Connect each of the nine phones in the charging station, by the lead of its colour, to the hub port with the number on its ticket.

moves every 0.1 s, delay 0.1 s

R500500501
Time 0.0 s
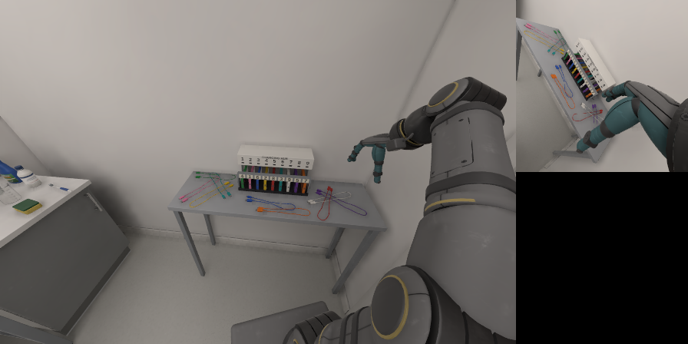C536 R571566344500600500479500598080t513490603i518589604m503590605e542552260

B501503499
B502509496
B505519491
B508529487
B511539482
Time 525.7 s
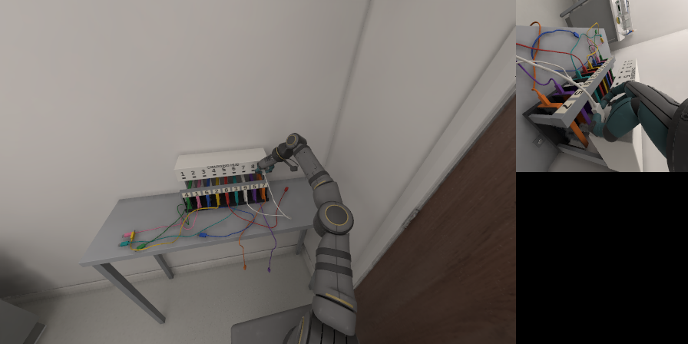C536 R507618411489590542402497480005t517526591i517550592m506538553e552597325

R501500502
R499500502t500507497
R499500503t500508496
Rt499510495i501492496
Rt499511495i502491495
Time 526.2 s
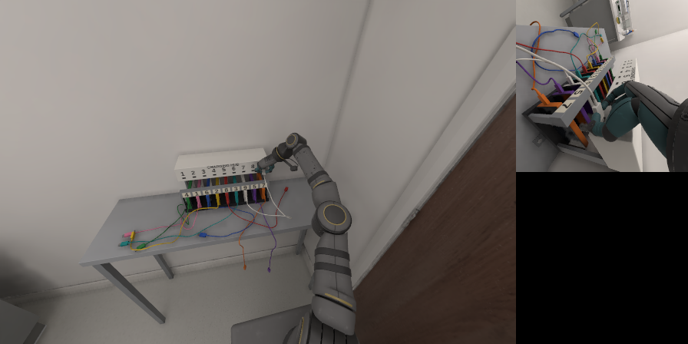C536 R507618411489590542402497480005t519526591i515550592m506538553e550597326

Rt499512494i502489494
Rt499514493
Ri503488493
hold
Ri502487493
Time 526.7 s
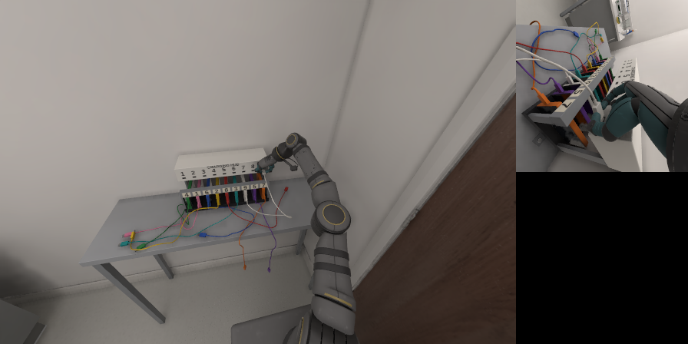C536 R507618412489590542402497480005t517526590i521550592m506538553e550597326

Rt500514493i497486491
hold
Ri501486492
hold
hold
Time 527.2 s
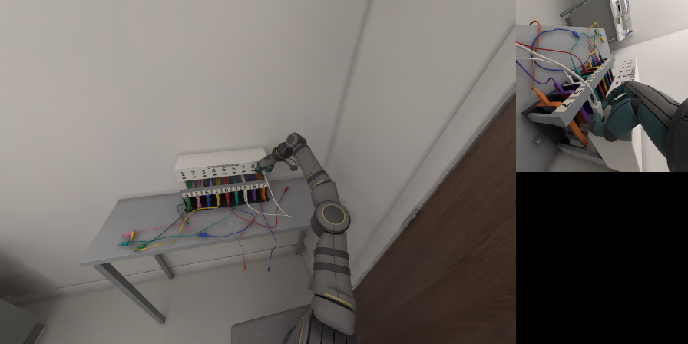C536 R507618412489590542402497480005t517527590i519550592m506538553e550597326

Rt500512494i498488492
Rt501513493i497487491
Rt502513494
Rt503510495i495490493
Rt503511495
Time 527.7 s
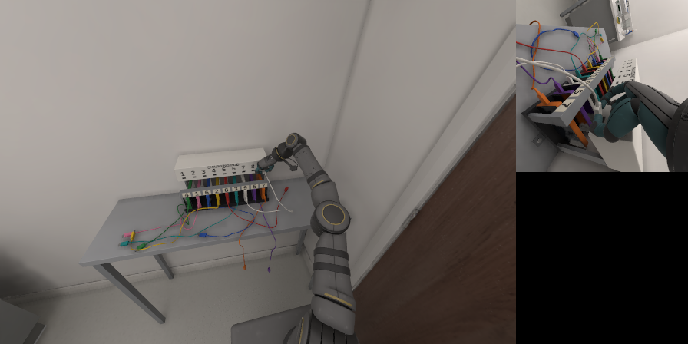C536 R507618412489590542402497480005t516526591i516550592m506538553e550597326

Rt502510495i501491495
Rt501509496i500492496
Rt500507497i499494497
hold
hold
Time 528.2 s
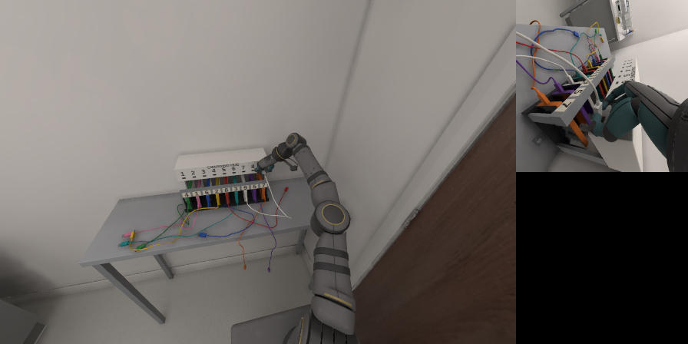C536 R507618412489590542402497480005t517526591i515550591m506538553e550597326

hold
hold
hold
hold
hold
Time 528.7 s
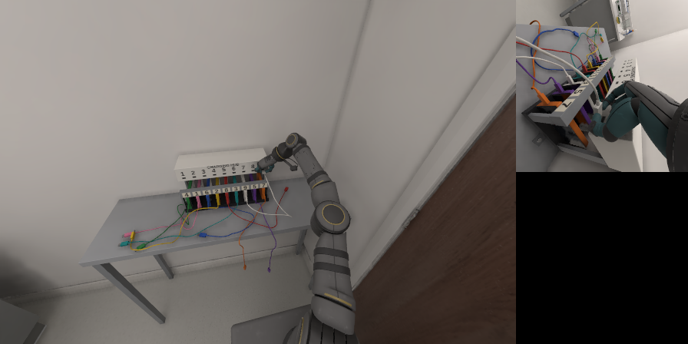C536 R507618412489590542402497480005t517526591i515550591m506538553e550597326

hold
hold
hold
hold
hold
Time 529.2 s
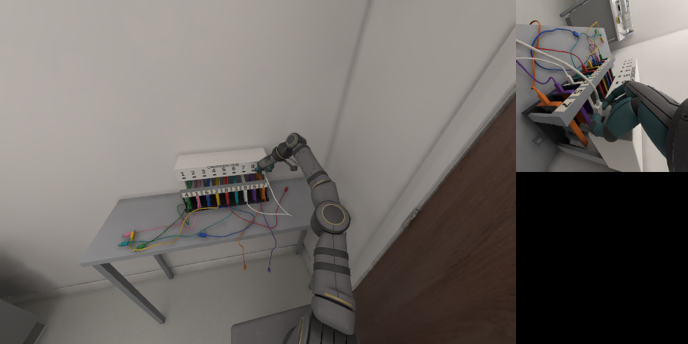C536 R507618412489590542402497480005t517526591i515550591m506538553e550597326

hold
Rt498507497i501494497
hold
hold
hold
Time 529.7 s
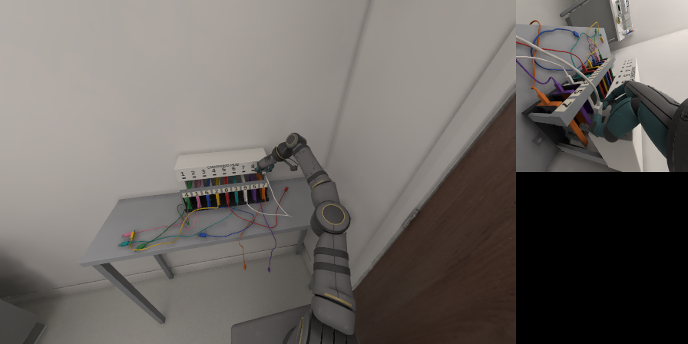C536 R507618412489590542402497480005t516526591i515551592m506538553e550597326

hold
hold
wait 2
R500500499
R501500497
R503500493500501500500
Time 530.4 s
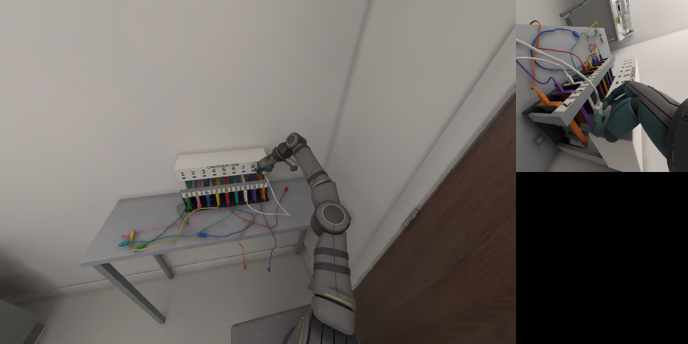C536 R507618411489590542402497480005t516526591i515551592m506538553e551597326

R506501489500502500500
R513506483499505500500
R520511478498509500500e546501478
R527517473496512500500
R530521472496514499500t500508496i501492496
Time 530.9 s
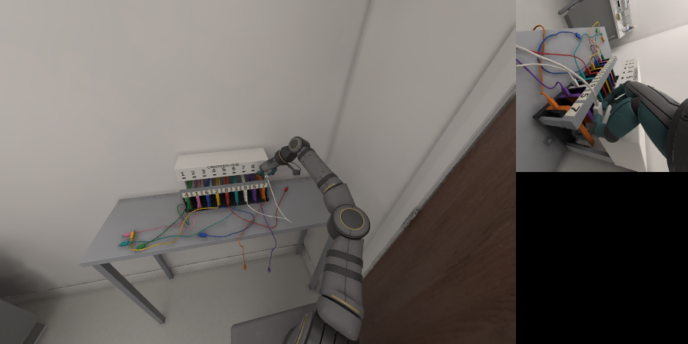C536 R512621405492591542401497487005t515526591i515551592m506538553e567597318

R532526474495515499500t501509495i502491495
R533530479495515499500t500511495i502490495
R533533484495515499500t501512494i503488494
R531533488496514499500t501513493i503487493
R524527492497511499500t501514493i501487492
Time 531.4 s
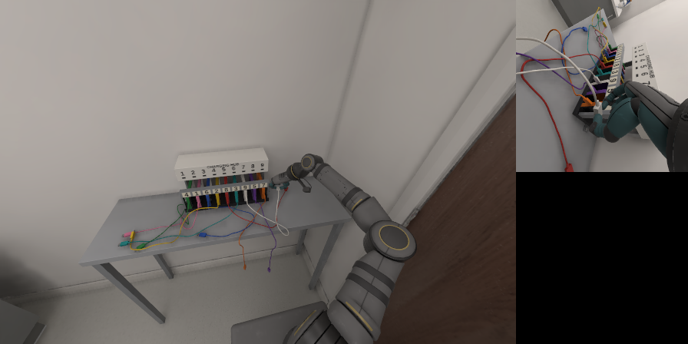C536 R526633395502593536401499510005t515527590i519550592m506538553e582596305

R518519494498508499500
R509510497t502512494i497489493
R504504499499502500500t502508497i498492496
Rt502506497i498494496
hold
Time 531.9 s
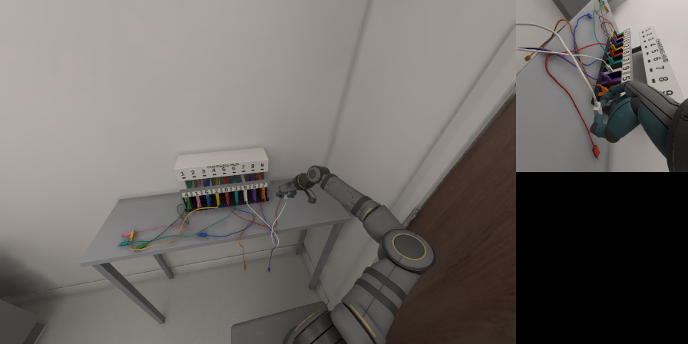C536 R533640393506594533402500520005t514527591i517551592m506538553e584596302

Rt502506497
hold
hold
hold
hold
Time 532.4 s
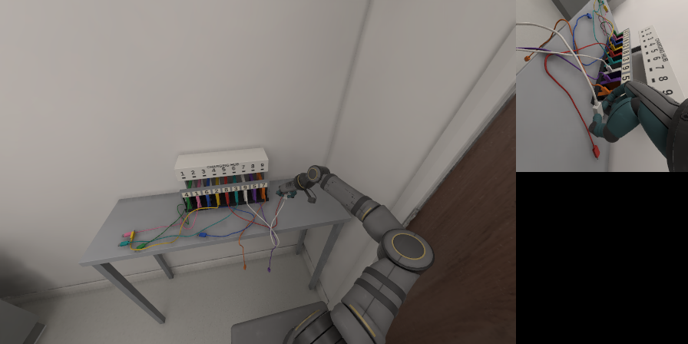C536 R532640393506594533402500520005t516526590i515551591m506538553e584596302

R499500500
hold
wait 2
R500499500 B501499500
B504491500
B510478500
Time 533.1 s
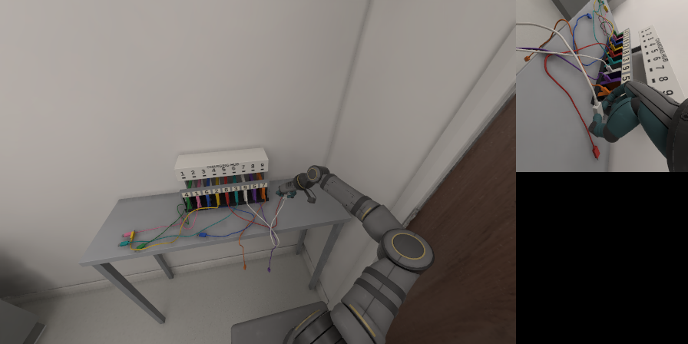C536 R532639393506594533402500520005t516526590i515551591m506538553e585596303

B516463500
B521453500
B521451501
B518459501
Rt499507497i501494497 B512473500
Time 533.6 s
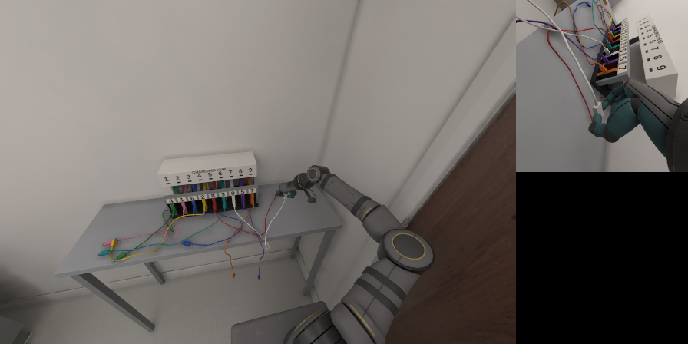C536 R532640393506594533402499520005t516526590i515551591m506538553e585596303

B505488500
hold
hold
hold
hold
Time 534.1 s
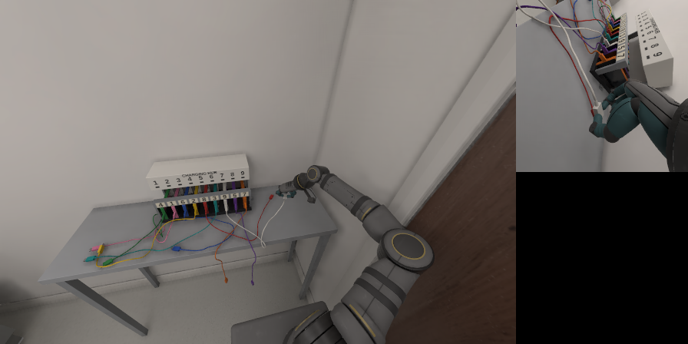C536 R532639393506594533402500520005t515526590i515551591m506538553e584596302

hold
hold
R500506503500501500500
R501513507500503500500
R501524512500505500500
R502531516500506500500
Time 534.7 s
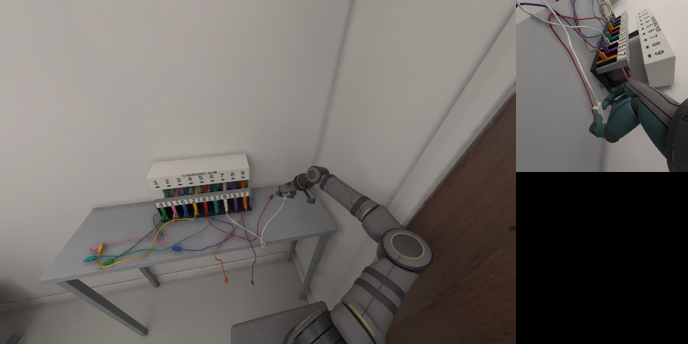C536 R532642394507594533402499522005t515526590i515551591m506538553e584597304

R503535519500507500500
R504534521500507500500
R505530519500506499500i501492496
R505525516500505499500t500509496i502491495
R504518510t500508496i502492496
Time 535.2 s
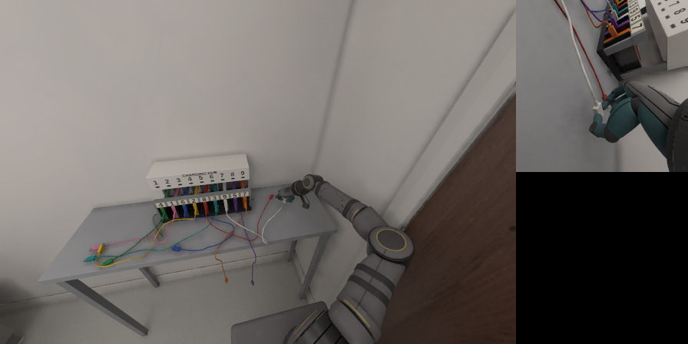C536 R534657402510594532405500531005t515526590i515551591m506538553e580603309

R502512505501502500500t500506497i501493497
R501506501
R500504500
hold
R500502500t500507497
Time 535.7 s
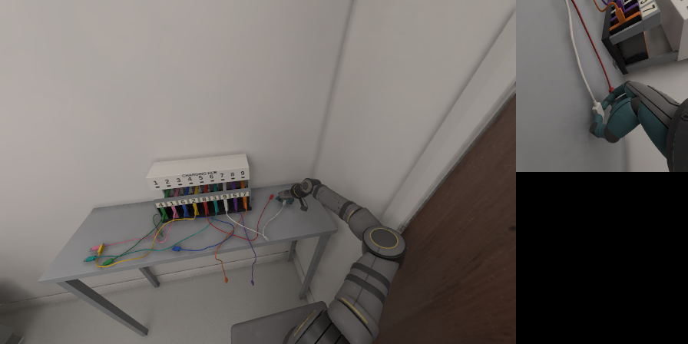C536 R535661404511594532406500533005t515526590i515551591m506538553e580604310

Rt501509497i502492496
Rt500507497
Ri501493496
Rt501508497i501491496
Rt501506498i501494497
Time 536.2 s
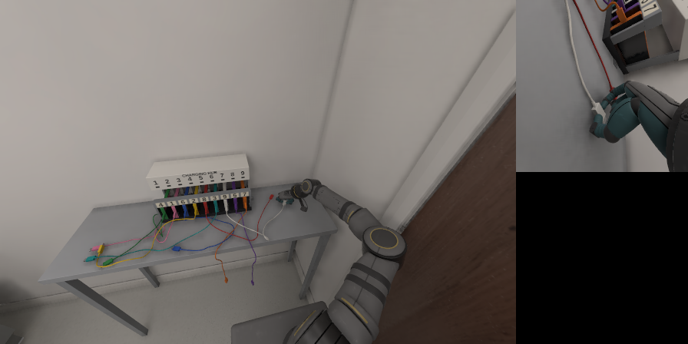C536 R535661404511594532406500533005t514526590i515551591m506538553e580604310

Rt501505499i501495498
Rt500502499i500498499
R500500500t500499500i500501500
Rt500498500
Rt500498500i500502500
Rt500497500i500503500
Rt499496500i499504500
Rt499498500i499504500m500499502
